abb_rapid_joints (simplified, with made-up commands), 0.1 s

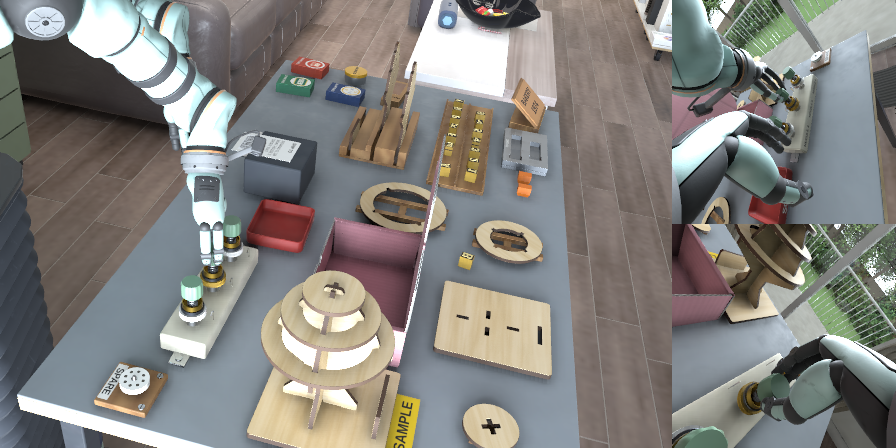R joints 122 10 -138 76 149 -85 173, 503 -90 100, 0 0 -100, 8 -100 0, 22, tips 13 19 104, 20 54 105, 6 53 105. L joints 61 59 -53 120 94 -71 31, 433 100 148, 0 0 -100, -51 86 0, 47, tips 13 -9 104, 20 -69 105, 5 -69 105. Torso joints 291. Camera 604 -873 732, 7 81 -58, 99 -2 10
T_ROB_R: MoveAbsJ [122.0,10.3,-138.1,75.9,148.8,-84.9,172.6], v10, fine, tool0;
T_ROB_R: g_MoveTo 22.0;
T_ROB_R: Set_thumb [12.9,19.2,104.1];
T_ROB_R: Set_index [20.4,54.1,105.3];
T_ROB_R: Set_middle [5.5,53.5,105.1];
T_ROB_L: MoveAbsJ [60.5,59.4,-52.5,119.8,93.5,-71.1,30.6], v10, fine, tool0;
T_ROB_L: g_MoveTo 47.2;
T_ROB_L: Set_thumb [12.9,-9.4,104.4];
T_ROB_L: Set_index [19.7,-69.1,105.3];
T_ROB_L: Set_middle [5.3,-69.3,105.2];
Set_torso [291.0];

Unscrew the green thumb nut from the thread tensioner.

T_ROB_R: MoveAbsJ [122.1,10.2,-138.1,75.9,148.9,-84.8,172.6], v10, fine, tool0;
T_ROB_R: g_MoveTo 6.3;
T_ROB_R: Set_thumb [14.0,35.6,100.0];
T_ROB_R: Set_index [18.4,43.2,101.8];
T_ROB_R: Set_middle [4.4,43.6,101.1];
T_ROB_L: g_MoveTo 47.5;
T_ROB_L: Set_thumb [13.0,-9.0,104.4];
T_ROB_L: Set_index [19.6,-68.8,105.4];
T_ROB_L: Set_middle [5.3,-69.5,105.3];
